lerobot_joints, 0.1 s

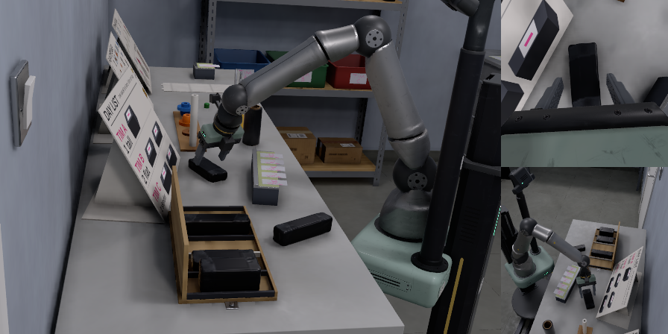R joints -22 20 10 106 -41 44 83, 554 197 851, 45 -20 -87, -41 -91 0, 70. Torso joints 331. Base. Camera -316 1559 1472, 44 -82 -37, -86 -50 8
{"j1.pos": -22.4, "j2.pos": 20.2, "j3.pos": 9.7, "j4.pos": 105.8, "j5.pos": -41.0, "j6.pos": 44.2, "j7.pos": 82.9, "grip.pos": 64, "t1.pos": 331.3, "forward.pos": 0.0, "left.pos": 0.0, "turn_left.pos": 0.0}

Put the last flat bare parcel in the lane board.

{"j1.pos": -20.6, "j2.pos": 22.0, "j3.pos": 11.0, "j4.pos": 105.9, "j5.pos": -43.3, "j6.pos": 42.7, "j7.pos": 84.5, "grip.pos": 64, "t1.pos": 331.3, "forward.pos": 0.0, "left.pos": 0.0, "turn_left.pos": 0.0}
